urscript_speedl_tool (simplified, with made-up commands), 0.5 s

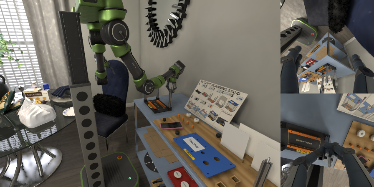R 264 399 1133, 5 100 2, 65 -2 -76, 3, tips 0 -12 144, 12 1 144, -12 15 146. L -351 329 1544, 28 94 -19, 56 0 83, 126, tips 0 75 145, 12 -74 147, -12 -74 147. Base. Camera 582, -1 34 94, 100 2 0

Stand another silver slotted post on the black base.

right: speedl(in_tool([0.000, 0.000, 0.009, 0.00, 0.00, 0.00]), a=5)
right: rq_move(255)
right: set_thumb([0.000, 0.000, 0.000])
right: set_index([0.000, 0.000, 0.000])
right: set_middle([0.000, 0.000, 0.000])
left: speedl(in_tool([0.000, 0.000, 0.000, 0.00, 0.00, 0.00]), a=5)
left: rq_move(0)
left: set_thumb([0.000, 0.000, 0.000])
left: set_index([0.000, 0.000, 0.000])
left: set_middle([0.000, 0.000, 0.000])
set_base([0.000, 0.000, 0.000])
